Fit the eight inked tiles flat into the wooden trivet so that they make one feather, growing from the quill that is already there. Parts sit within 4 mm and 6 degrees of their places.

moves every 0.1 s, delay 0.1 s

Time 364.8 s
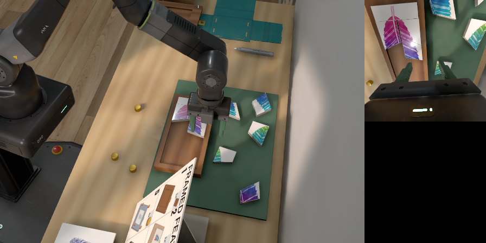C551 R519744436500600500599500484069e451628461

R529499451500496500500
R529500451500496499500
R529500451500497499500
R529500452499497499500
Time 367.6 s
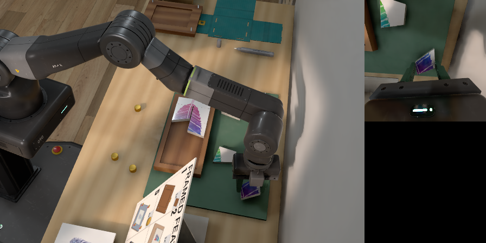C551 R543747398500600500600500503050e466657441

R483489518499471502500
R479493523499464502500
R475493526499459502500
R474494527499457502500
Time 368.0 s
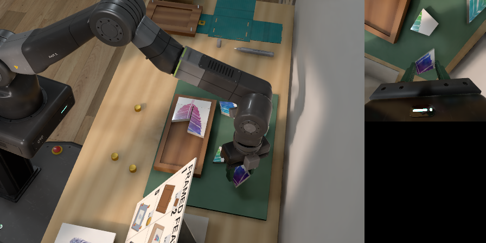C551 R534744408498600497585503553050e461644447

R475496527498457503500
R475498527498457503500
R475498527498457502500
R475498527498457501500
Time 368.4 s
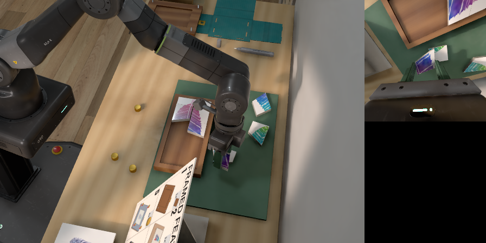C551 R523743419498600493534508594050e454633455

R476499527497457501500
R476500527497457500500
R476500527498457500500
R476500527498457500500
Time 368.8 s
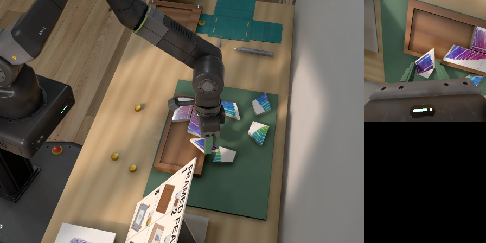C551 R513743431504599489469512594050e445623462

R477501528498457499500
R477502528498457498500
R477502528498458498500
R479503525499462499500
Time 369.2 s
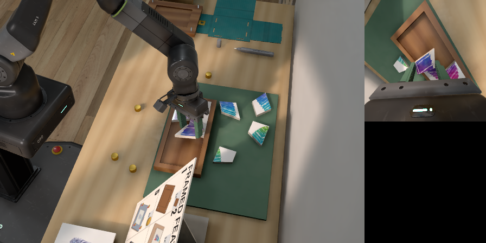C551 R503744443513599491418516556050e437616468

R482504521499468499500
R486505516500476499500
R491504510500484499500
R495503505500492500500
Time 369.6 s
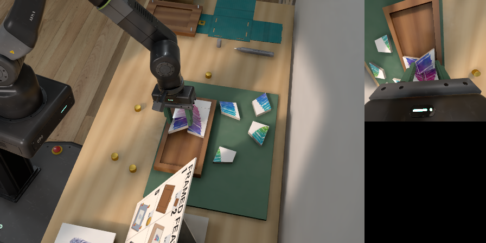C551 R497746451517598496404518520050e434614470

hold
hold
hold
R499500500
R499502500501501500500
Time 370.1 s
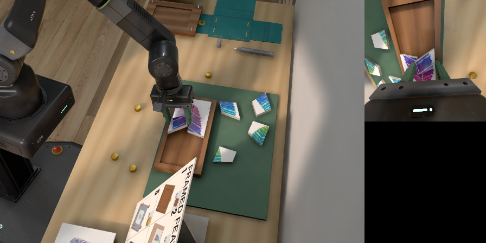C551 R497747451517599496403517519050e434614470

R499505500
R499506500
R498504500
R498502500
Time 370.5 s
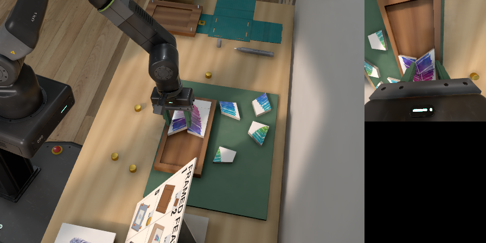C551 R496749451517599497403517520050e436615470

R498501501500500502500
R498502501501500505500
R499503501502500507500
R499503501502500507500
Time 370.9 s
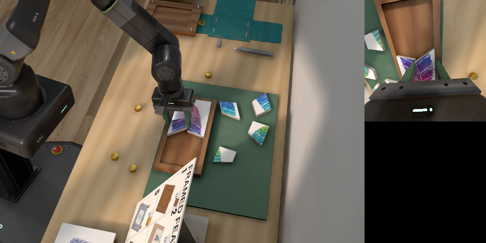C551 R496750451510599498403510520050e438617470

R499501501501500504500
hold
hold
R499499500500500500510
R499499500500500501507
